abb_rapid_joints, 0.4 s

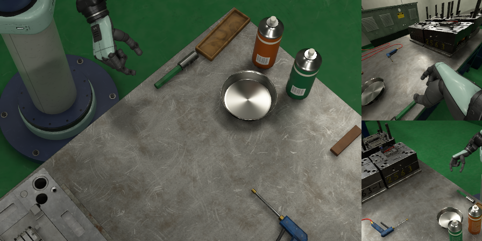R joints -126 39 -72 138 -8 -19 113, 279 377 147, 12 70 -71, 98 -20 -2, 27, tips 15 17 124, 15 76 125, 6 43 74, -10 40 66, -22 40 59. Camera 1068 524 1452, -43 -2 -90, -4 100 0
MoveAbsJ [-126.5,39.3,-71.5,137.8,-8.3,-19.0,112.6], vmax, fine, tool0;
g_MoveTo 27.4;
Set_thumb [14.8,17.4,124.1];
Set_index [14.9,76.1,125.0];
Set_middle [6.4,43.4,74.1];
Set_ring [-9.7,40.2,66.1];
Set_little [-21.6,39.5,59.5];

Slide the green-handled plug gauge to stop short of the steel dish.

MoveAbsJ [-108.1,38.0,-60.9,139.2,-26.3,-42.1,109.7], vmax, fine, tool0;
g_MoveTo 27.2;
Set_thumb [15.4,17.1,124.2];
Set_index [15.0,76.1,124.8];
Set_middle [6.2,43.5,73.3];
Set_ring [-9.8,40.2,66.2];
Set_little [-20.6,39.5,58.9];
